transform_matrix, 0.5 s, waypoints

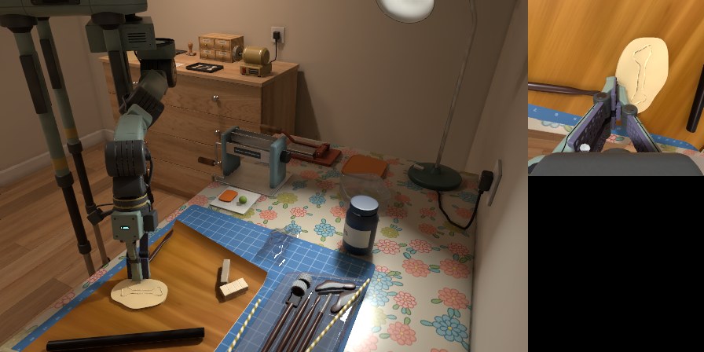R 111 -769 22, -7 -22 -97, -28 -93 23, 0. Camera 192 -1396 582, 26 83 -49, 96 -29 1
matrix: 0.958 -0.280 -0.066 0.111 -0.288 -0.932 -0.221 -0.769 0.000 0.230 -0.973 0.022; gripper: 0.000

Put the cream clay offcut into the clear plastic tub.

matrix: 0.924 -0.120 -0.364 0.128 -0.252 -0.905 -0.342 -0.799 -0.289 0.408 -0.866 0.129
